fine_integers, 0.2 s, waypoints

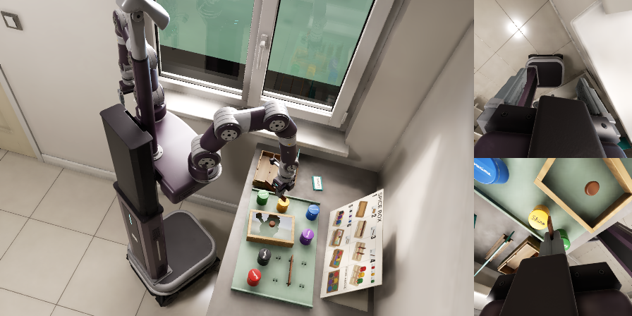R 332 -379 143, -1 -1 -100, -100 -4 1, 4. L 103 432 196, 0 0 -100, 98 -20 0, 94. Base. Camera -528 -895 1544, 46 43 -77, 76 -65 9
33201,-37943,14307,22538,-21668,39,397,10317,43212,19634,24277,19893,-30,9400,0,0,0

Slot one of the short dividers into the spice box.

37795,-32887,14237,24779,-19255,4,0,10298,43207,19634,24266,19886,-33,9400,-7,-1,-1
